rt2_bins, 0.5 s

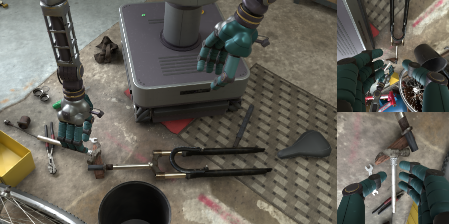R 409 -515 89, 25 -1 -97, 82 -54 22, 37, tips 0 -34 232, 37 31 235, 0 31 235, -37 31 234. L 502 -16 512, 0 -28 -96, 100 -7 3, 58, tips 0 45 232, 37 -42 234, 0 -42 235, -37 -41 234. Camera 1372 -420 1402, -62 18 -76, 20 98 7

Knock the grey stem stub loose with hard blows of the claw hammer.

0 134 128 106 128 128 128 211 128 128 128 128 126 128 128 126 128 128 127 128 128 128 128 128 128 128 181 128 128 128 128 128 128 128 128 128 128 128 128
